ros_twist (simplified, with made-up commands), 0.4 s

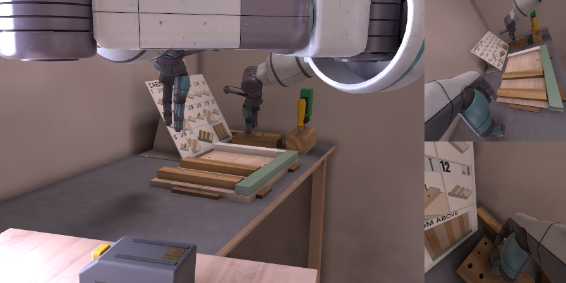R 988 -329 889, 0 0 -100, 69 -72 0, 6, tips 24 40 133, 26 77 135, 8 54 93. L 532 279 1064, 0 0 -100, -91 40 0, 60, tips 21 -18 154, 29 -98 155, 6 -98 154. Base. Camera -450 855 1259, 80 -56 -21, -57 -82 0

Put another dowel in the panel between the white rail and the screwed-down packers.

right_twist: {linear: {x: 0.000, y: 0.000, z: 0.000}, angular: {x: 0.00, y: 0.00, z: 0.00}}
right_gripper: {position: 0.000}
right_thumb: {thumb_x: 0.000, thumb_y: 0.014, thumb_z: 0.000}
right_index: {index_x: 0.003, index_y: -0.012, index_z: 0.000}
right_middle: {middle_x: 0.000, middle_y: 0.000, middle_z: 0.000}
left_twist: {linear: {x: 0.000, y: 0.000, z: 0.000}, angular: {x: 0.00, y: 0.00, z: 0.00}}
left_gripper: {position: 0.059}
left_thumb: {thumb_x: 0.000, thumb_y: 0.000, thumb_z: 0.000}
left_index: {index_x: 0.000, index_y: 0.000, index_z: 0.000}
left_middle: {middle_x: 0.000, middle_y: 0.000, middle_z: 0.000}
cmd_vel: {linear: {x: 0.000, y: 0.000}, angular: {z: 0.000}}
